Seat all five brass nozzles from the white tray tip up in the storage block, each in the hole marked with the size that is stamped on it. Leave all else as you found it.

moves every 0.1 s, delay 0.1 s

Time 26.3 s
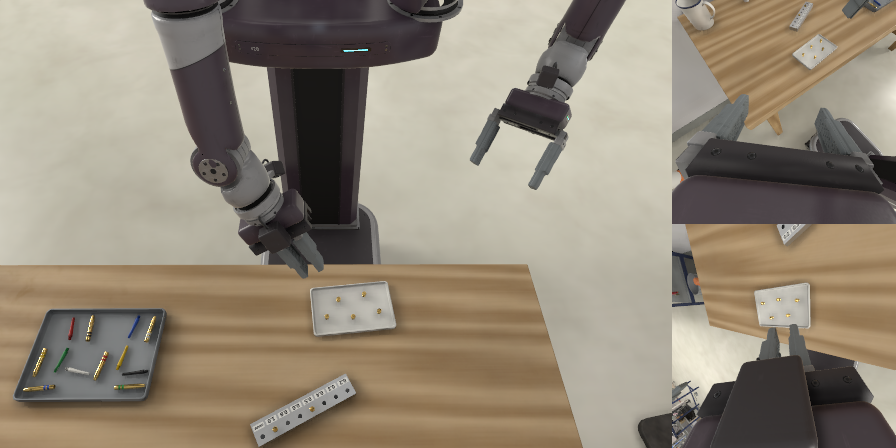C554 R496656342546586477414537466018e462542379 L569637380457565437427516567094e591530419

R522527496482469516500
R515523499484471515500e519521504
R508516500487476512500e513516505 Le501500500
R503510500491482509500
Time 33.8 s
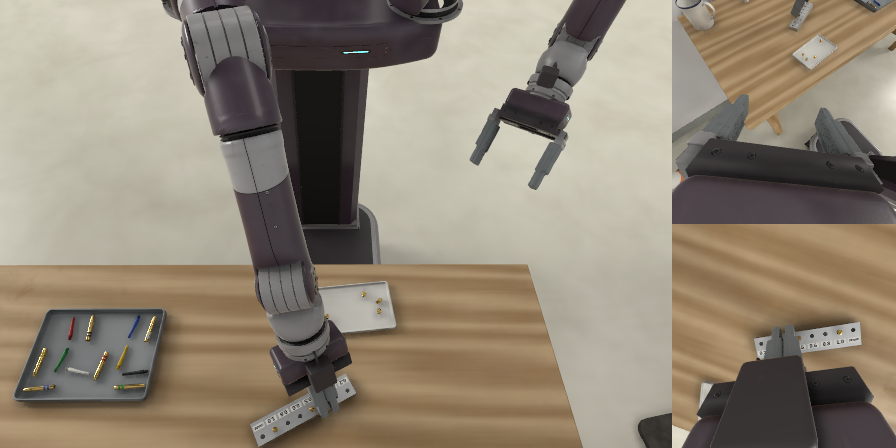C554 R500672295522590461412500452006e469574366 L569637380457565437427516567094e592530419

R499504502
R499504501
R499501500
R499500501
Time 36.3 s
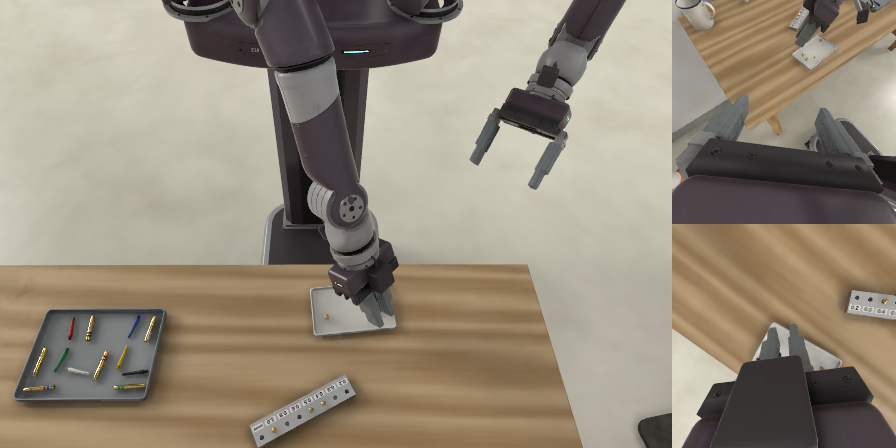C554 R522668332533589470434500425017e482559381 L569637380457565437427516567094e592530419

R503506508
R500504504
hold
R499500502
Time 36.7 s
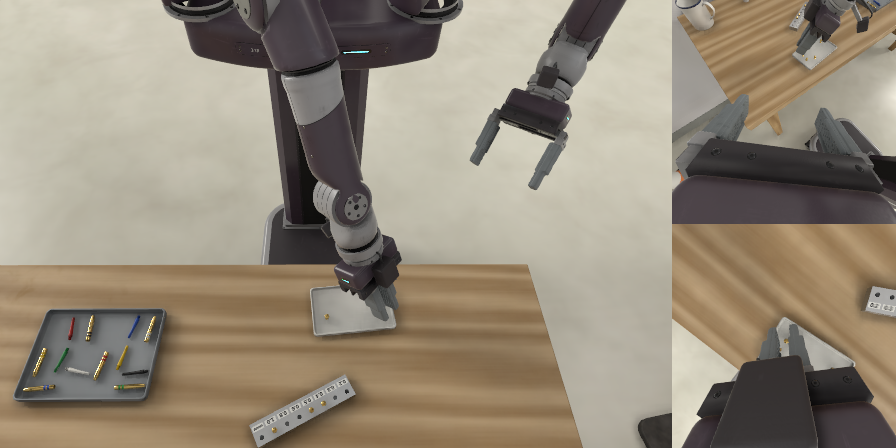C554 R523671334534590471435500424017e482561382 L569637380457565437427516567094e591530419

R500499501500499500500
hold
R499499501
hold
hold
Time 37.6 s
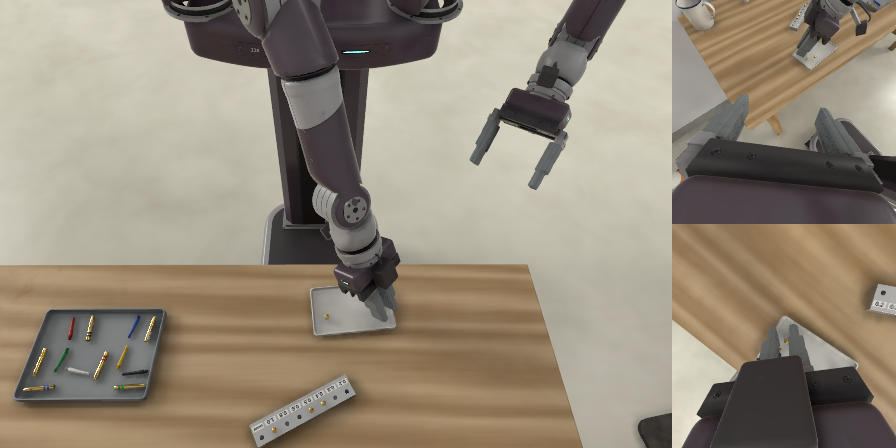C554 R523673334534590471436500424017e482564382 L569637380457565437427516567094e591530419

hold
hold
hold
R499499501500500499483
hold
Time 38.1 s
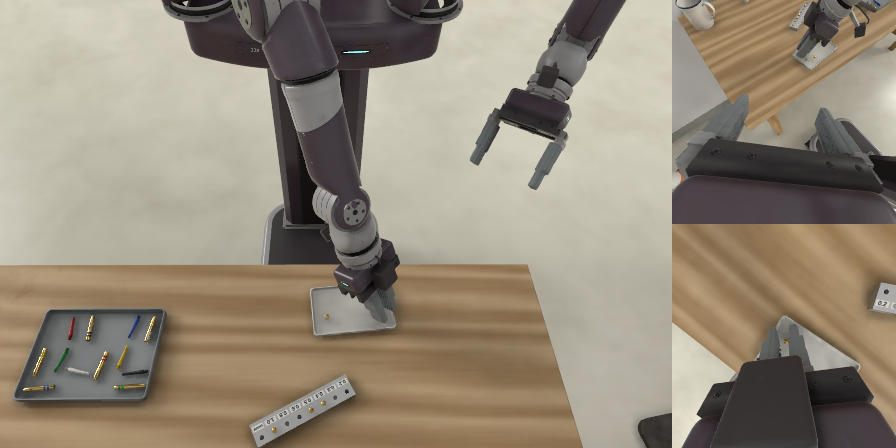C554 R523674334534589471435500424012e482564382 L569637380457565437427516567094e591530419

hold
hold
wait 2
R499494501
R498489499500501500500
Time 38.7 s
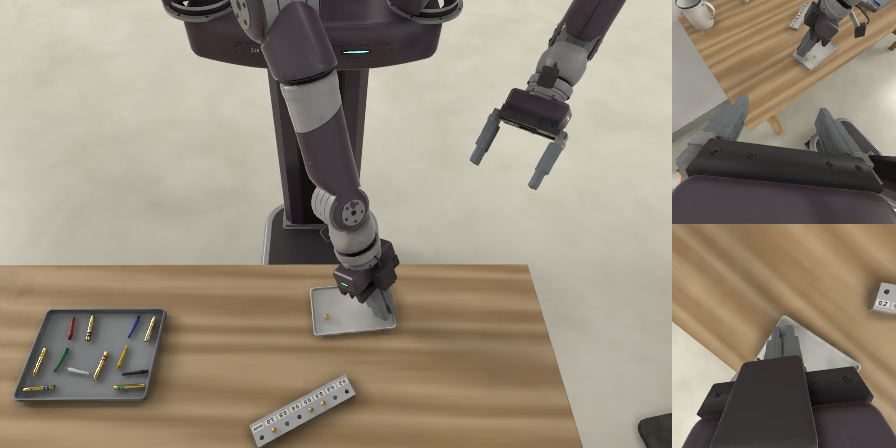C554 R523673334535589471435500424006e481563383 L569637380457565437427516567094e592530419

R492486492500504500500
R485486482500507500500
R478488472500508500500
R473490465500509500500
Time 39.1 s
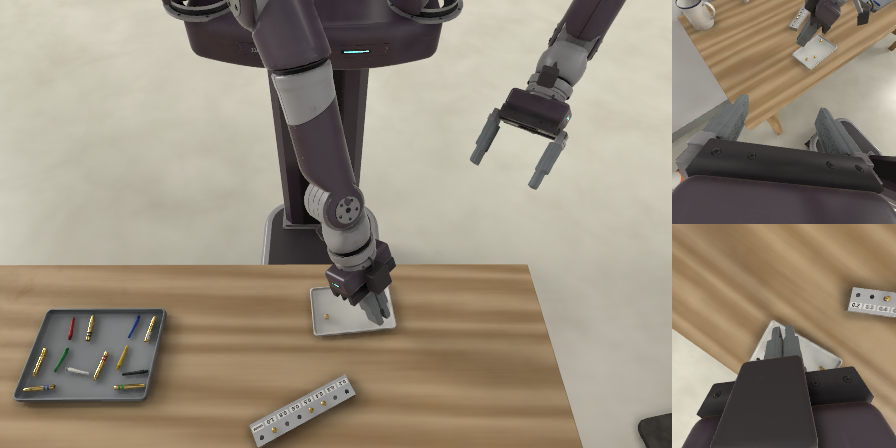C554 R518667326532589469429501430006e479558378 L569637380457565437427516567094e591530419

R470492462500509501500
R470494461500509501500
R471496461499509500500
R471497461499509500500
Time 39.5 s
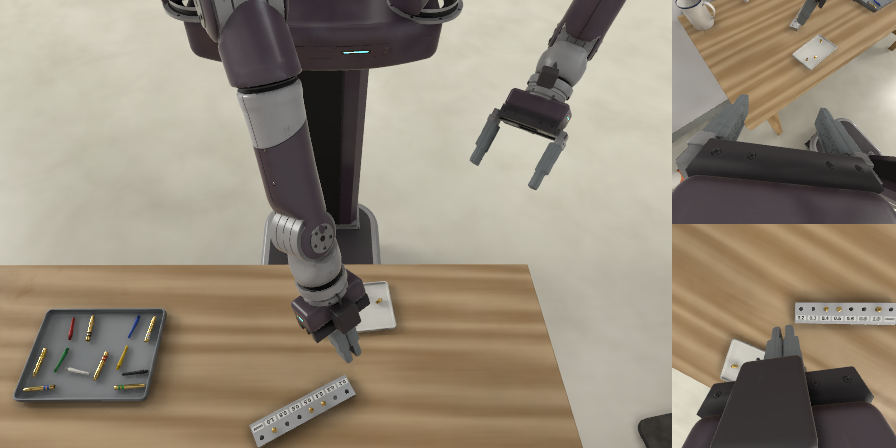C554 R504666309527590465420501440006e472559368 L569637380457565437427516567094e592530419

R472499462499509500500
R473501464499509500500
R478503470499509500500
R484504478498509500500
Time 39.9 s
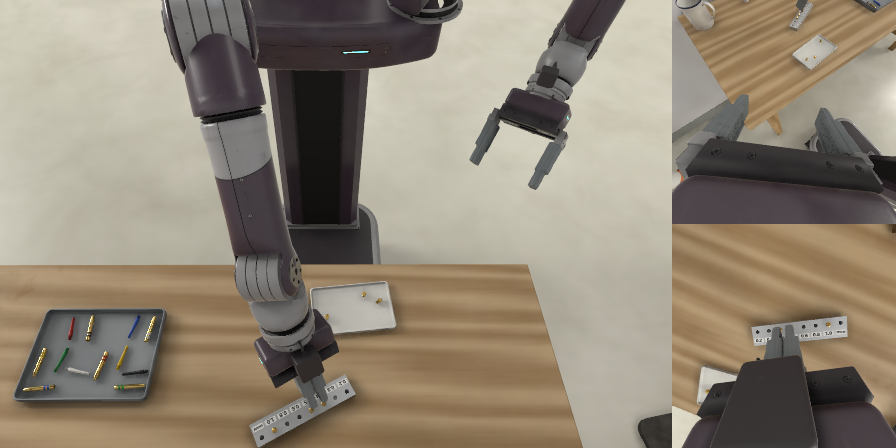C554 R493667294522590463413501451006e465568365 L569637380457565437427516567094e592530419

R491505488
R496503494499502500500
R499501498
R499501500
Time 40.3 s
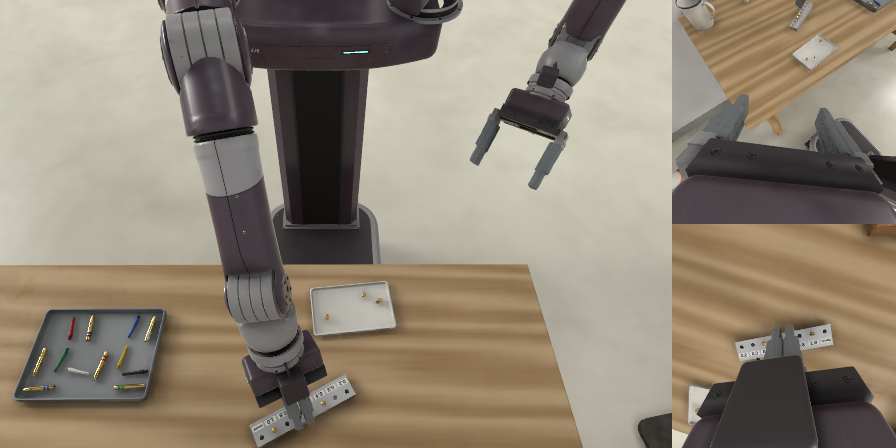C554 R491669291520590461410500456006e464573364 L569637380457565437427516567094e592530419

hold
hold
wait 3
R499501501
R498503501
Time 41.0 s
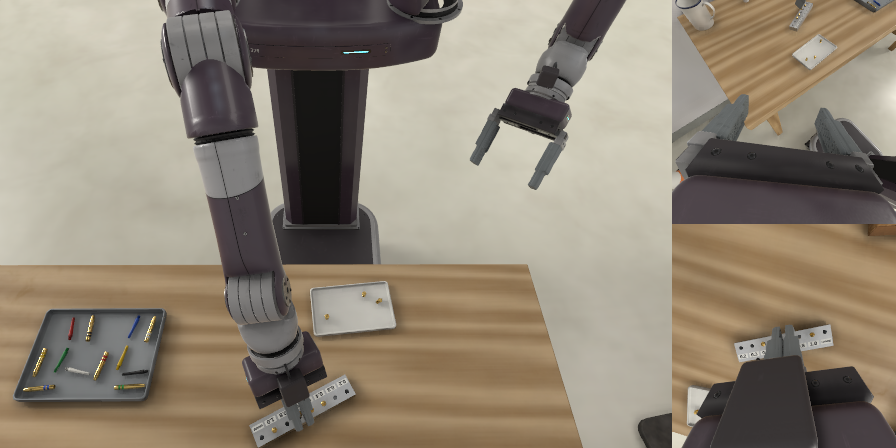C554 R491670290520590460410500455006e464573364 L569637380457565437427516567094e592530419

R498503501
hold
hold
R499499501
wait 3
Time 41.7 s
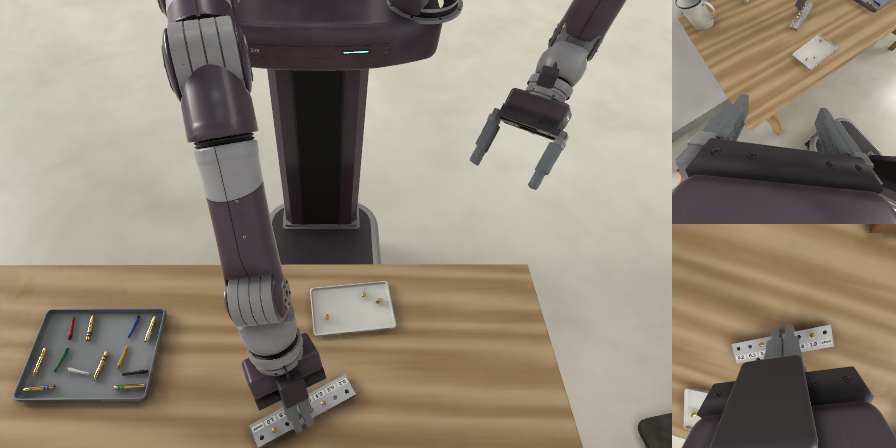C554 R490671290520590460410500455006e464575364 L569637380457565437427516567094e592530419

R499500501
R499501501
R499502501
R499503501
R499504501
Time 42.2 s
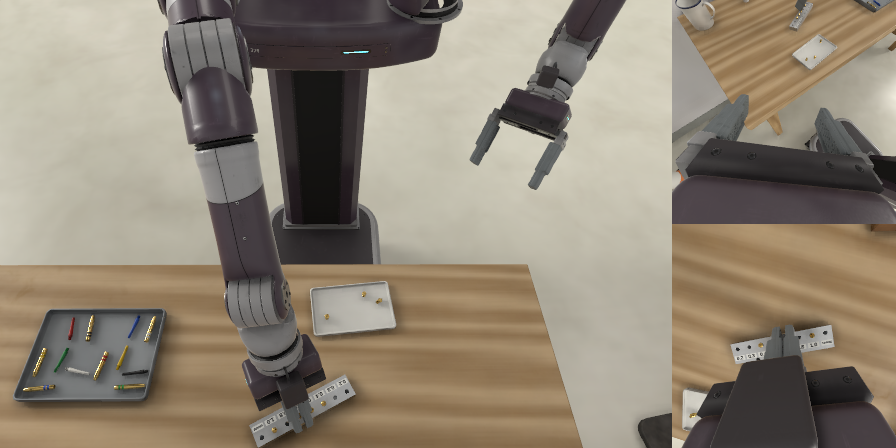C554 R490672290520590460410500455006e464576364 L569637380457565437427516567094e592530419

R499503501
R499501501
R499500501
hold
hold
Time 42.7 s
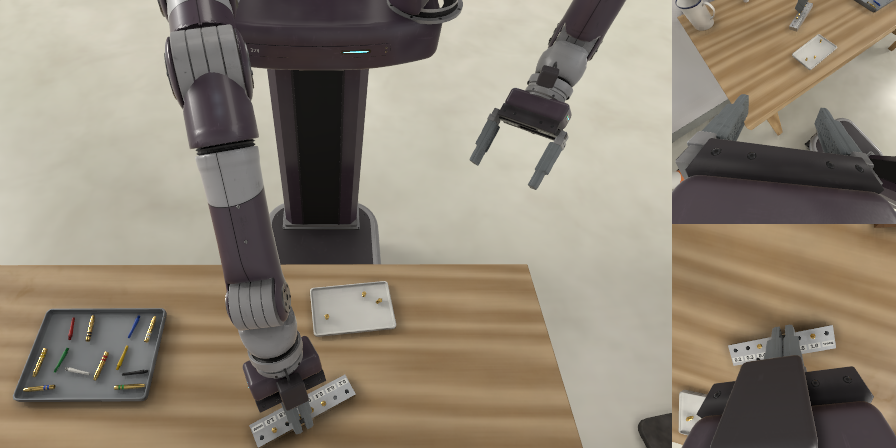C554 R490673290520590460410500455006e464577365 L569637380457565437427516567094e592530419

R499500501500500500510
R499500501500500500503
hold
hold
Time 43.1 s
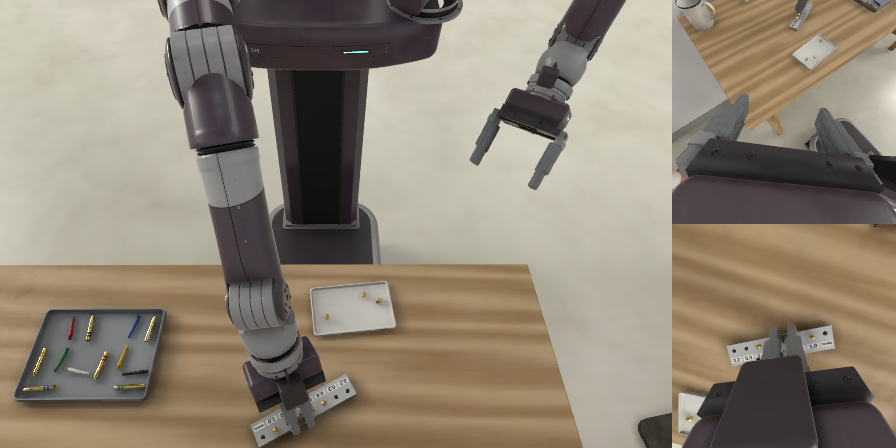C554 R490673290520590460410500455008e464577365 L569637380457565437427516567094e592530419

hold
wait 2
R499495501
R499490503
R502486512500502500500
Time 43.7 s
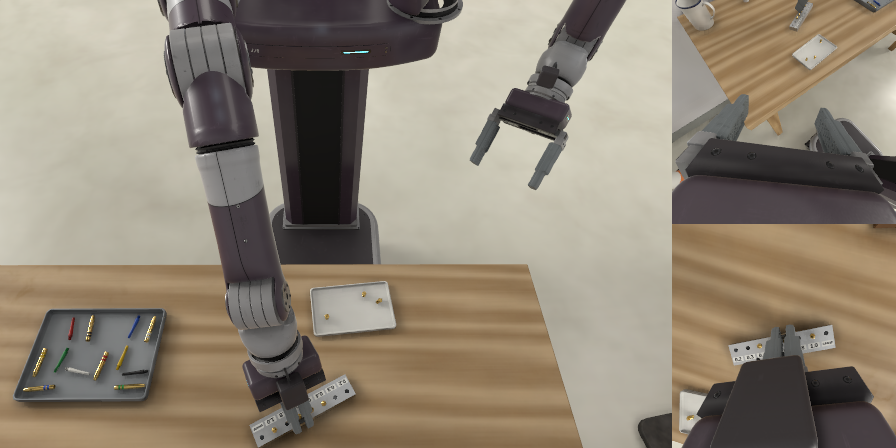C554 R490671290520590460410500455008e464575364 L569637380457565437427516567094e592530419

R505485523500504500500
R508487534500504500500
R510491540500503500509
R508494537
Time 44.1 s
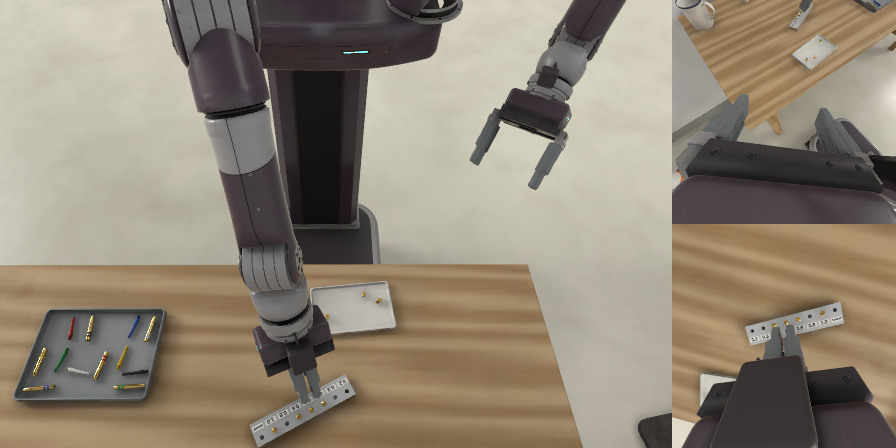C554 R494666303518589459408500461015e469560367 L569637380457565437427516567094e592530419

R505497531
R503499528
R504500530
R506502538501496499500
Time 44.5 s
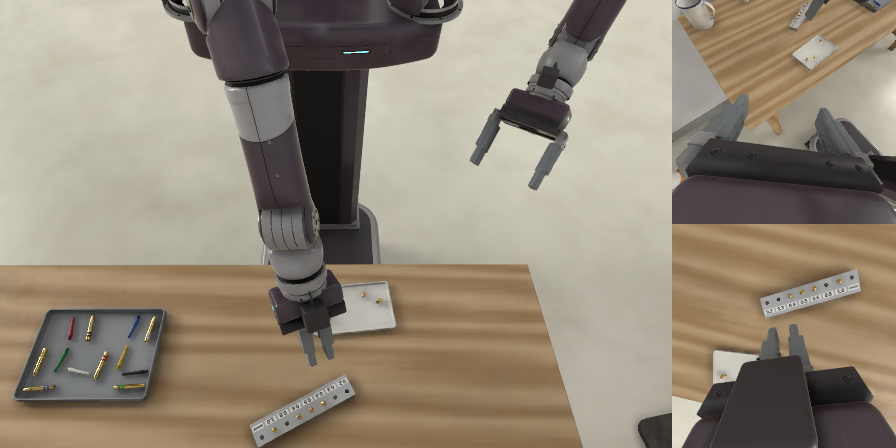C554 R497666316517589458408500461017e471557375 L569637380457565437428516567094e592530419

R507505540501496500500
R505508533501500500500
R503509522501503500500
R501508512
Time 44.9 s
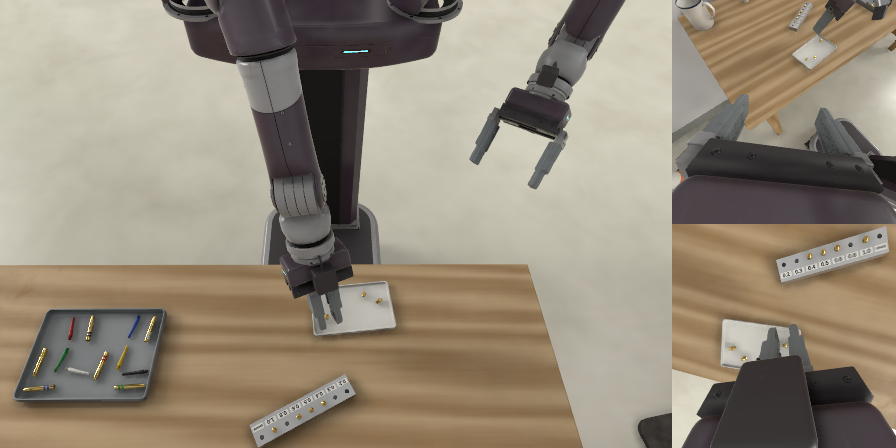C554 R500668329518589459408500460017e473557384 L569637380457565437427516567094e592530419

R500506506
R499503504
R499501502
hold
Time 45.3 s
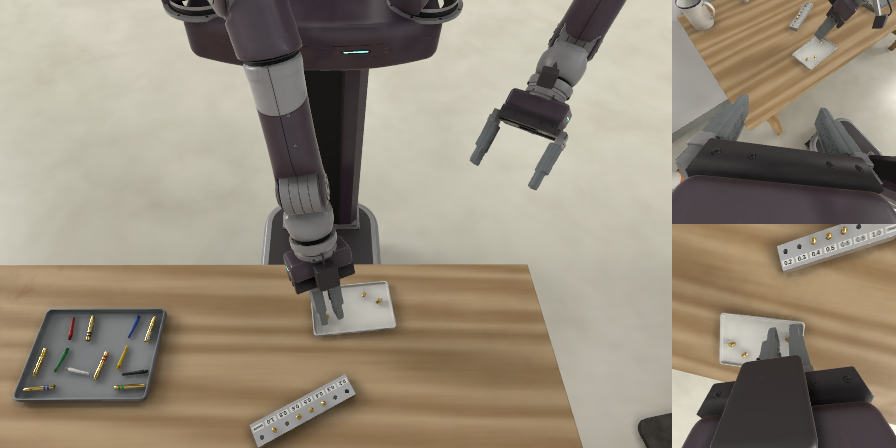C554 R500670330518590459408500460017e473559384 L569637380457565437427516567094e592530419

hold
hold
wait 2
R498503501
R497508501
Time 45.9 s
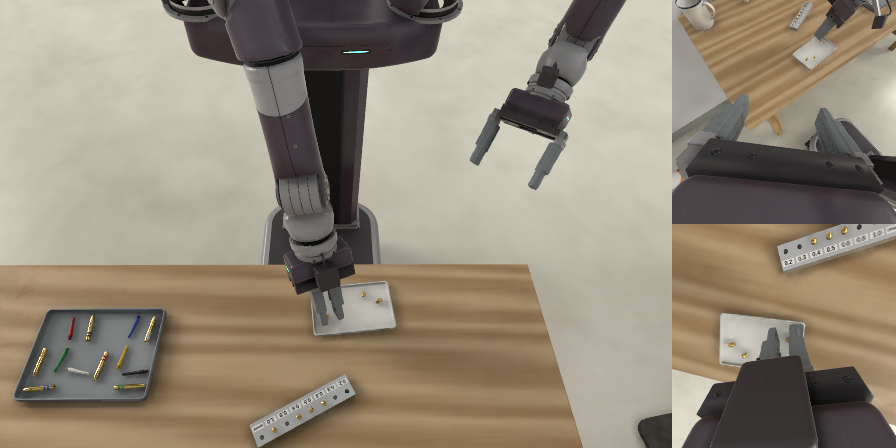C554 R500671330518590459408500460017e473559384 L569637380457565437427516567094e592530419

R498507500
R499504500
R499502501
hold
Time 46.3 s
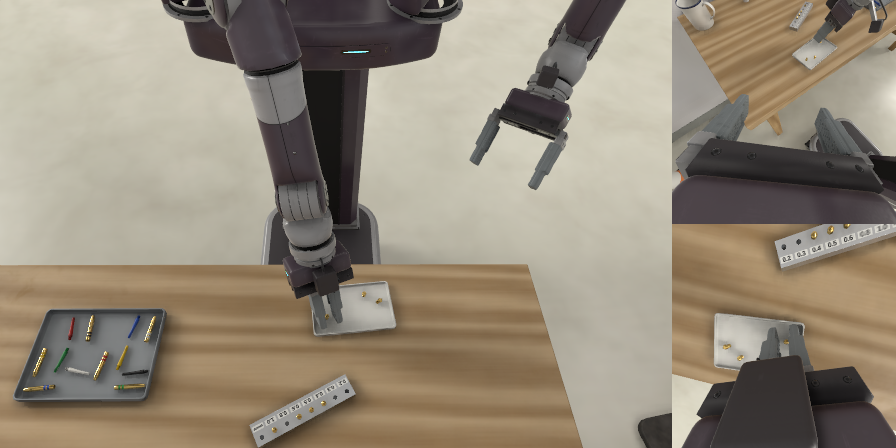C554 R500674330518590460408500460017e473562384 L569637380457565437427516567094e592530419

hold
R499499501500500500483
R499499501
hold
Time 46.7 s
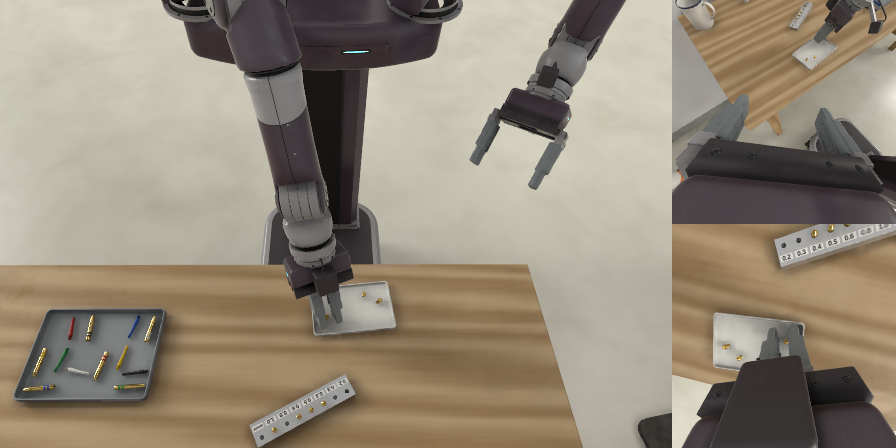C554 R500674330518590460408500460006e473562384 L569637380457565437427516567094e592530419

hold
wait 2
R499494501
R499489499
R501485490500497500500
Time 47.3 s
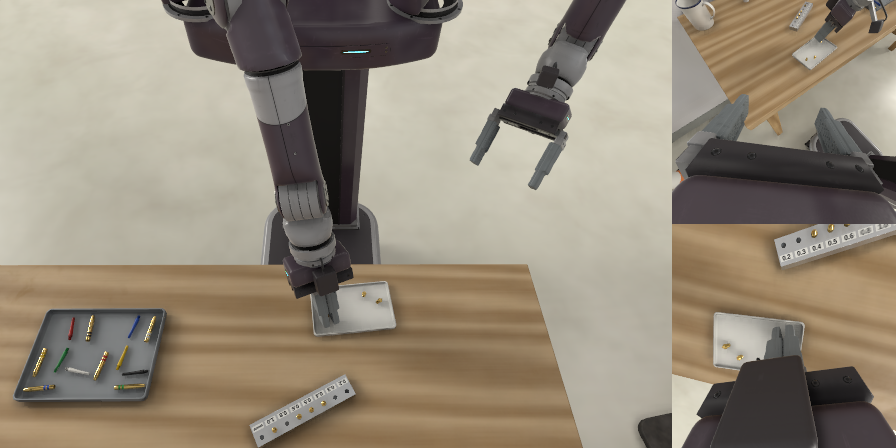C554 R500672330518590459408500460006e473560384 L569637380457565437427516567094e592530419

R502483480500495500500
R502487474
R502492472500501500500
R502494472
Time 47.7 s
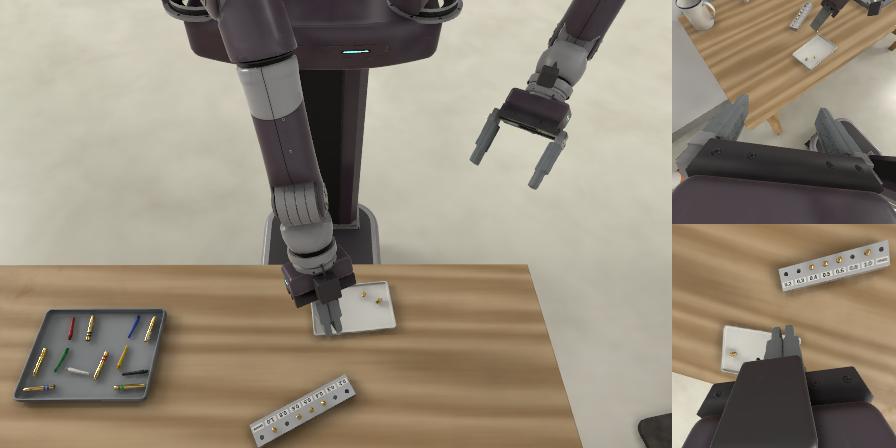C554 R501667321519590461410500456006e473557377 L569637380457565437427517567094e592530419

R502495473499502499500
R503496475
R503498478499502500500
R502498479
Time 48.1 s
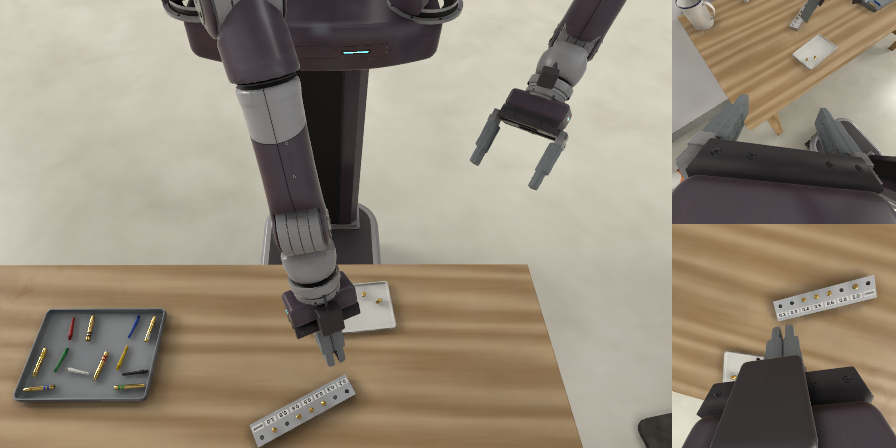C554 R502666310519590461409501459006e474559370 L569637380457565437427517567094e592530419

R501499478
R501503477499498500500
R502506479499496500500
R501507488
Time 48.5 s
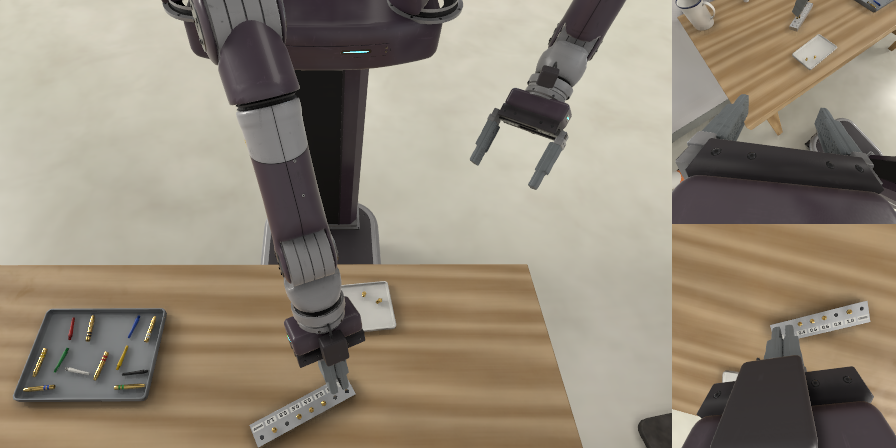C554 R503667300518590461409500458006e473568368 L569637380457565437427516567094e592530419

R500505495
R500502499
hold
hold
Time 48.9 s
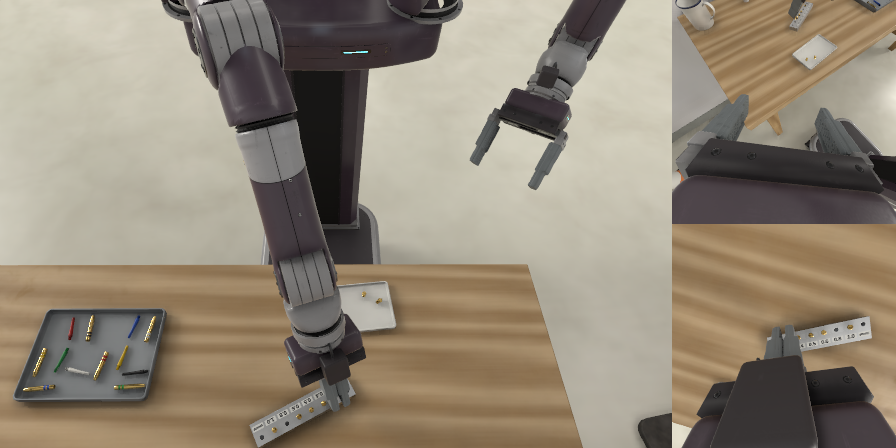C554 R504669297519590460410500457006e473571368 L569637380457565437427516567094e592530419

hold
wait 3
R499501501
R499503501
R499502501
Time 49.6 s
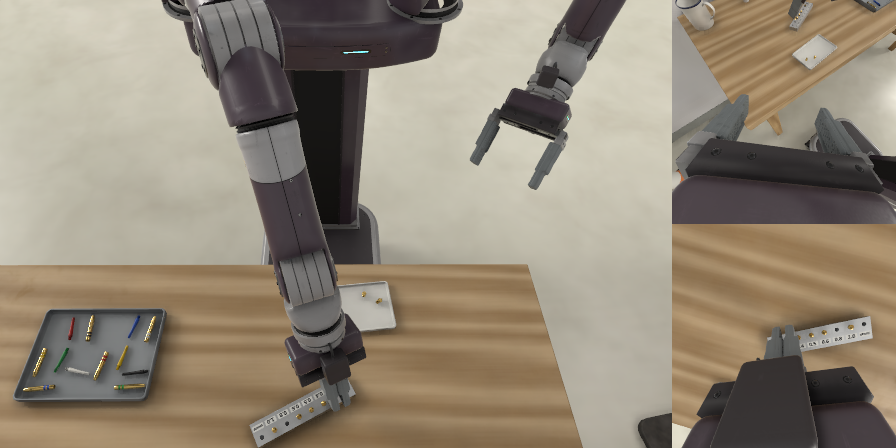C554 R504670297519590460410500457006e473572368 L569637380457565437427516567094e592530419

R500500501
hold
R499499501
hold
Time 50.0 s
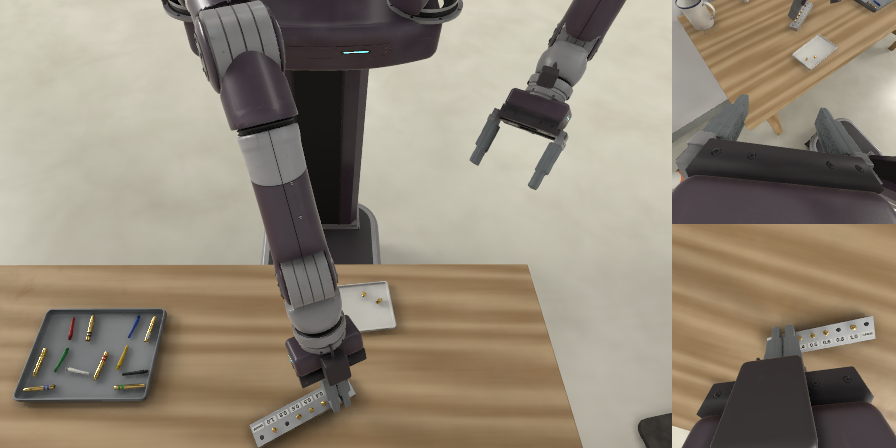C554 R504671297519590460410500457006e473572368 L569637380457565437427516567094e592530419

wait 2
R499501501
R499502501
R499503502
R499503502
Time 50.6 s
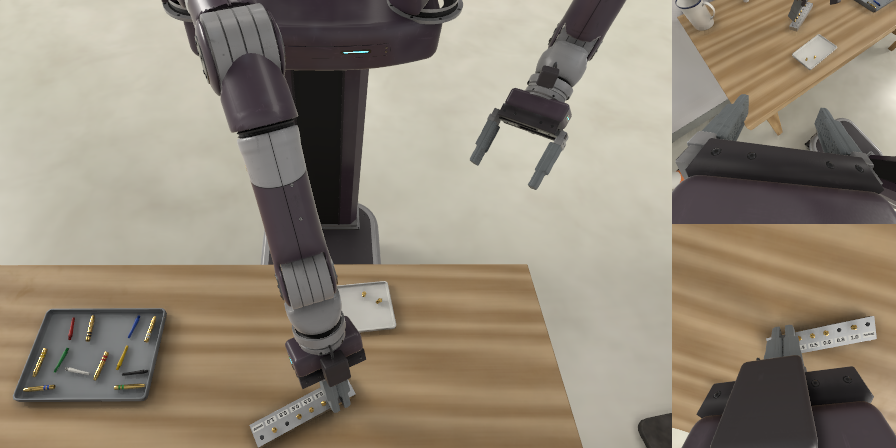C554 R504672297519590460410500457006e473573368 L569637380457565437427516567094e592530419

R499503501
R499502501
hold
R499500501
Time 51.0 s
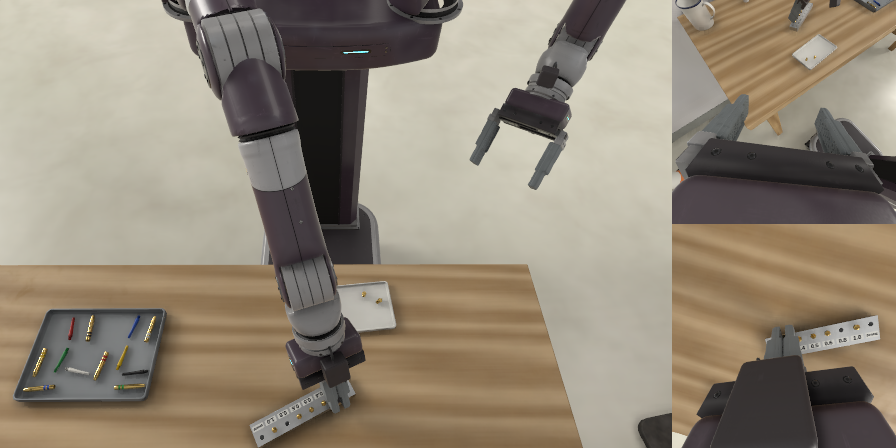C554 R504673297519590460410500457006e473575368 L569637380457565437427516567094e592530419

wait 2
R499500501500500499510
R499500501500500499503
R499499500500500500500
hold
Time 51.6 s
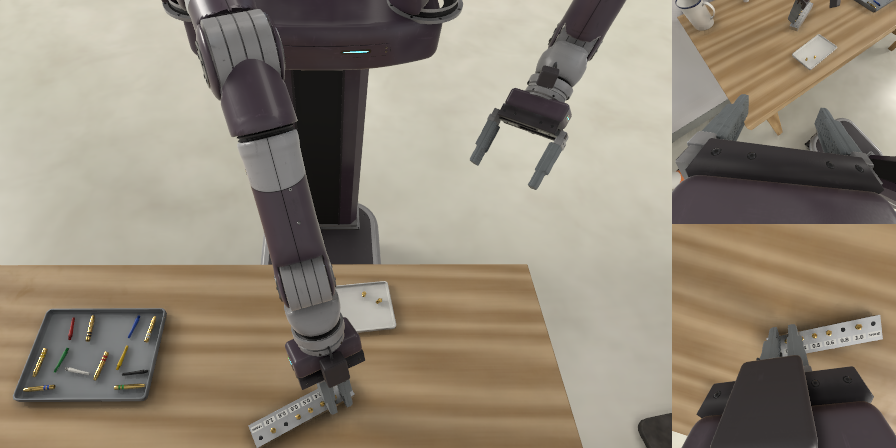C554 R504673297520590460410501457008e472575368 L569637380457565437427516567094e592530419

R499499501
hold
hold
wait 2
R499494501
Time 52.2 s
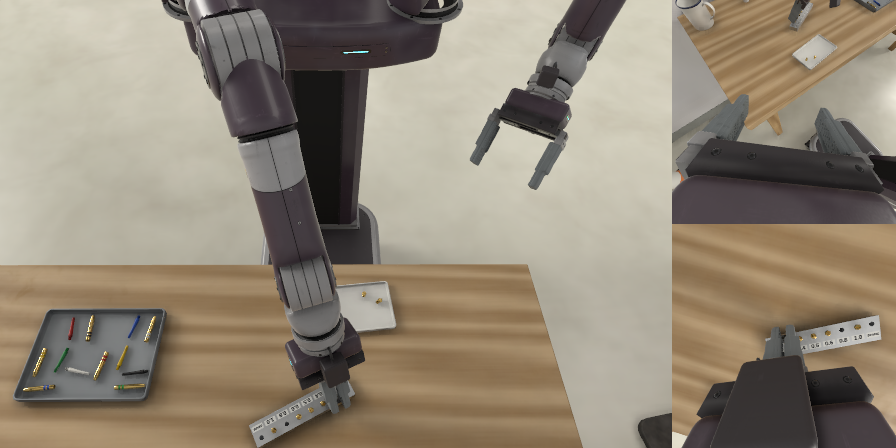C554 R504673297520590460410500456008e472575368 L569637380457565437427516567094e592530419

R500489503
R503486512500501500500
R506487525500502500500
R509488537500499500500
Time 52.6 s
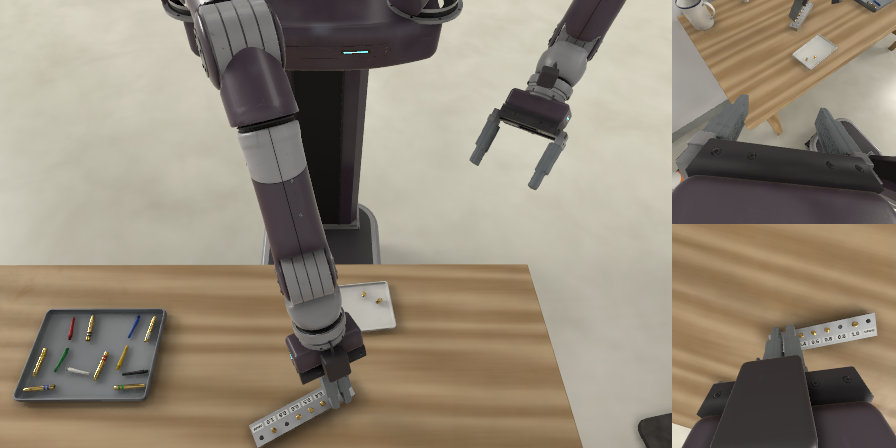C554 R505669301519590460410500457008e475566369 L569637380457565437427516567094e592530419

R512491545500495500509
R512495543500494500500
R510498537501495500500
R509499536501495500500
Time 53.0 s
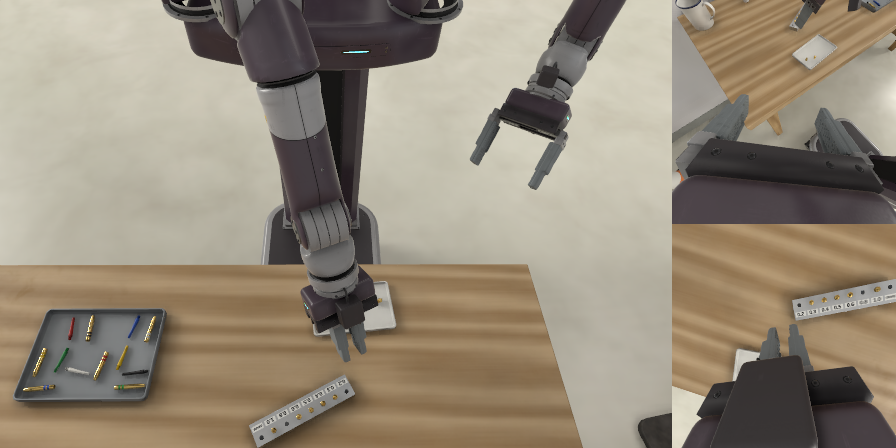C554 R510666318521589460412500452017e480555374 L569637380457565437427516567094e592530419

R510501540501498500500
R512503542501502499500
R510505536500504500500
R507507526500505500500
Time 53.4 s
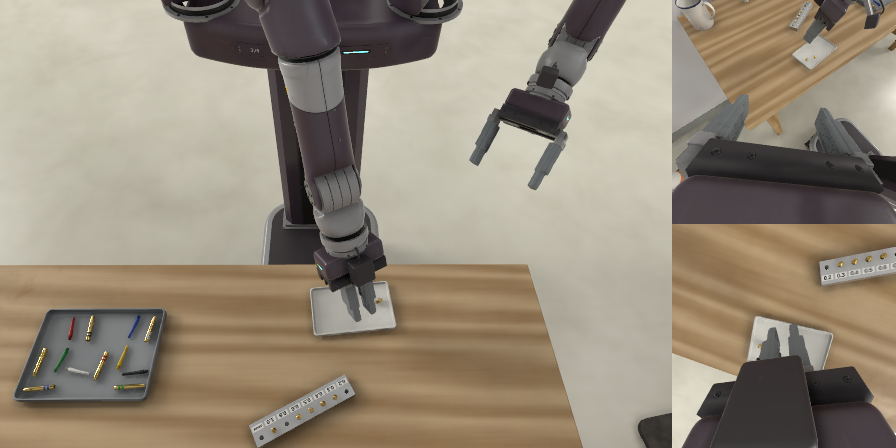C554 R515667335522589461412500452017e487552381 L569637380457565437427516567094e592530419

R503508515
R500507508
hold
R499501502
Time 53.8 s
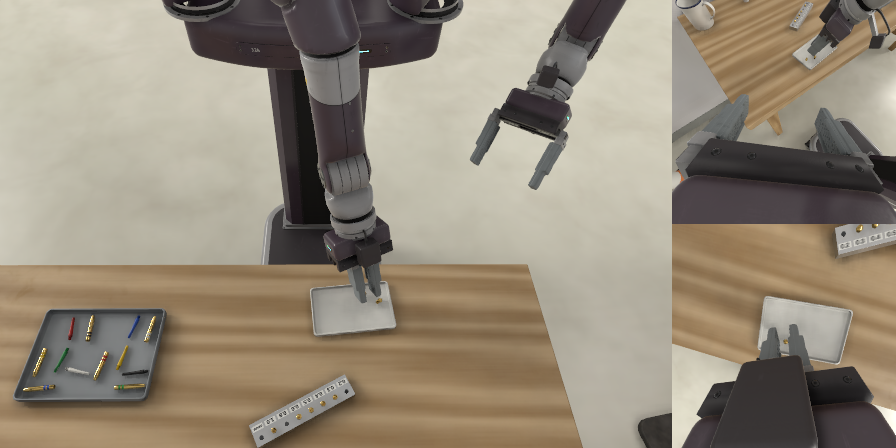C554 R516670341520589460411500455017e489554382 L569637380457565437427516567094e591530419

hold
hold
hold
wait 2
R500503502
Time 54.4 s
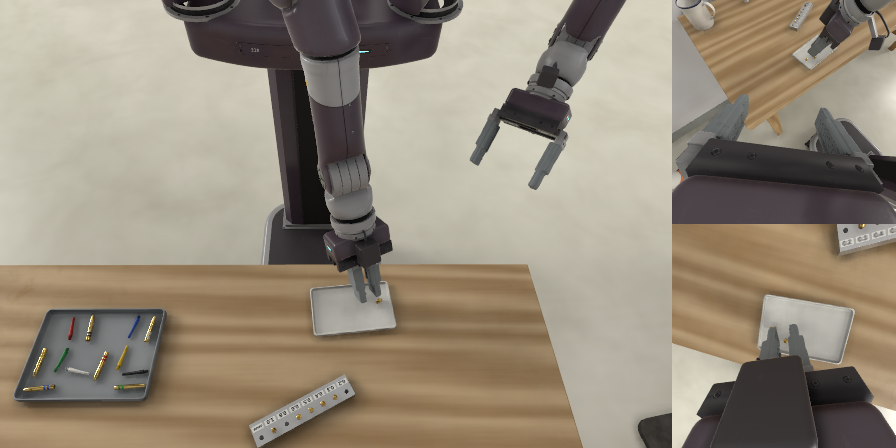C554 R516671341520590460411500455017e489554382 L569637380457565437427516567094e591530419

R500507502
R499506502
R499504501
hold
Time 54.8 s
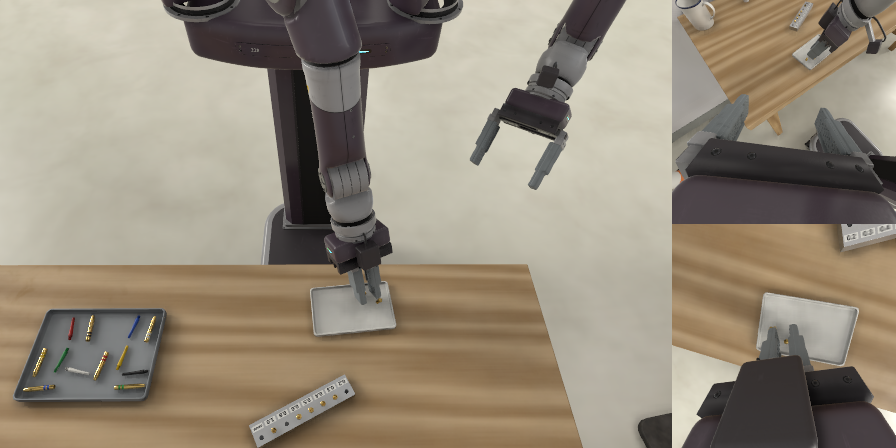C554 R516673341520590460411500455017e490557382 L569637380457565437427516567094e591530419

hold
R499499501500500500483
hold
hold
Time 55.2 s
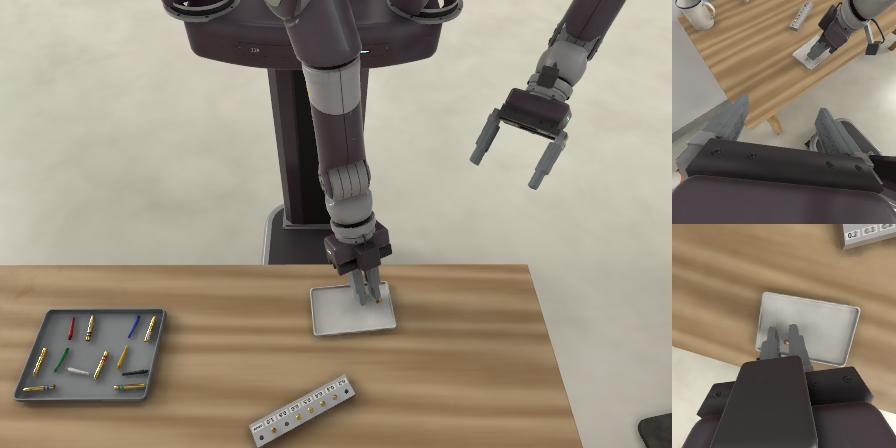C554 R516674341520590461411500455006e490557382 L569637380457565437427516567094e591530419

hold
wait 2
R499494501
R499489499
R497486491500497500500
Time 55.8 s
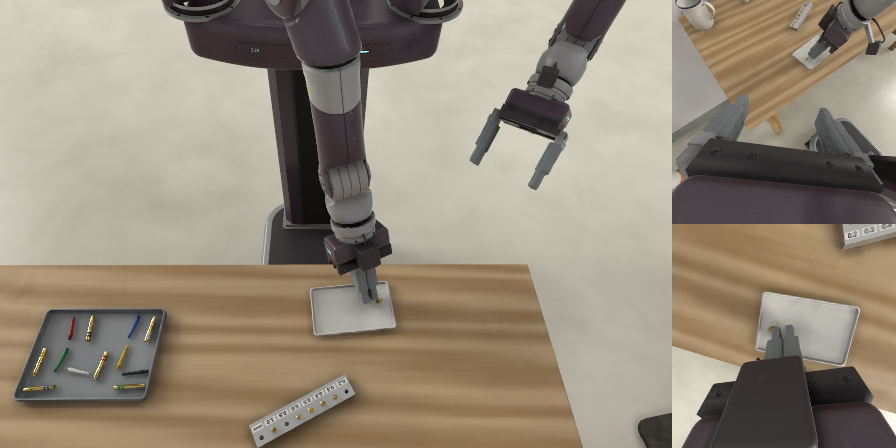C554 R516672341520590460411500455006e490555382 L569637380457565437427516567094e591530419

R495484479500494500500
R493486466500495500500
R492489459500497500500
R492493464
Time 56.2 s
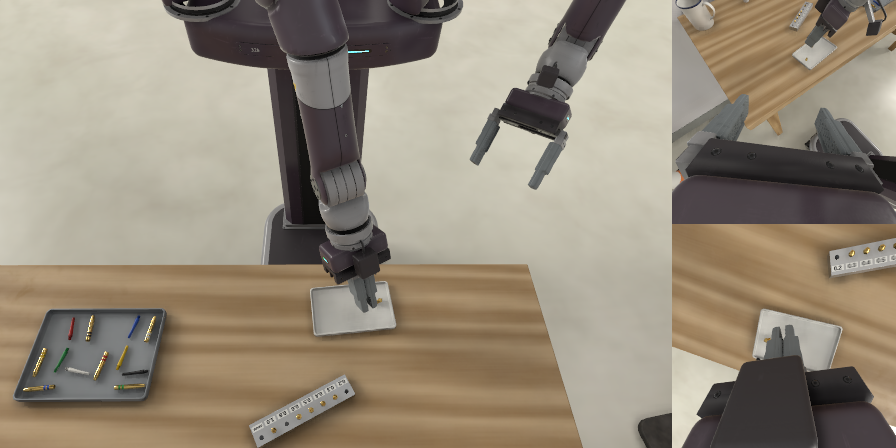C554 R515667330523590462414500449006e483554377 L569637380457565437427516567094e591530419

R493496474500502500500
R494497477499504499500
R493498477499504499500
R492499471500504500500
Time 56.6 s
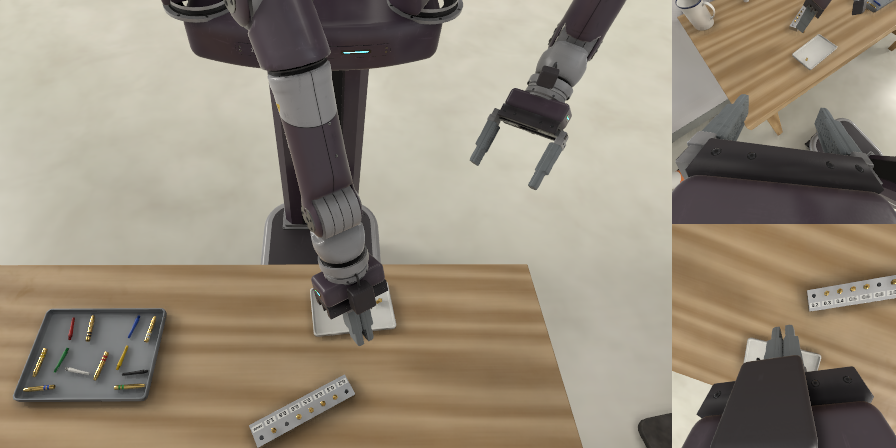C554 R512665318521590461412500452006e480557374 L569637380457565437427516567094e592530419

R490501463500504500500
R491504465499503500500
R493506474499502499500
R496506485e497515493 Le499500500
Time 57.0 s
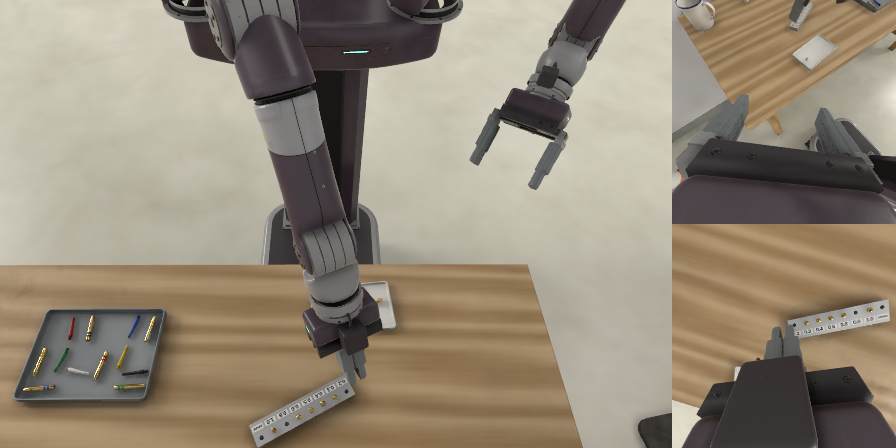C554 R509667303519590461410500456006e476567370 L569637380457565437427516567094e591530419

R498505493499500500500
R498504499
R499501500
hold
